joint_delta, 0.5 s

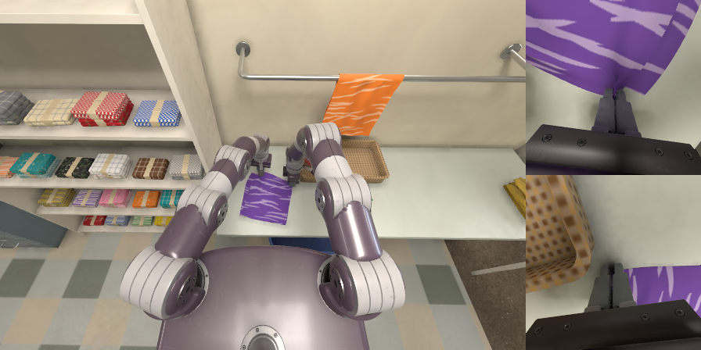R joints -8 78 1 76 -7 26 -69, 520 -138 14, -1 -6 -100, -99 10 0, 7. L joints -19 94 -3 41 -2 43 12, 593 10 15, 9 -1 -100, 14 99 1, 6. Torso joints 818. Base. Head 0 57. Camera 13 0 880, 54 0 -84, 0 -100 0

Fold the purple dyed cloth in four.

R498472504526498499503499 L498454516548499482503499 B500500500
